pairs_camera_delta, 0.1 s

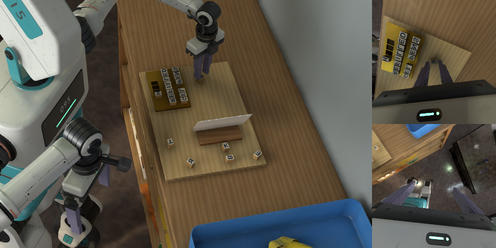R -220 185 1366, -7 62 78, -37 71 -60, 128. L 53 -173 1997, -7 62 78, 73 -51 47, 29. Base. Camera 1507, 7 -62 -78

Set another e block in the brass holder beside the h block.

R: position x=+0 y=+0 z=+0 | L: position x=+0 y=+2 z=+3 rotation rx=+0.0 ry=+0.1 rz=+0.0 | base forward=+0 left=+0 turn_left=+0.0
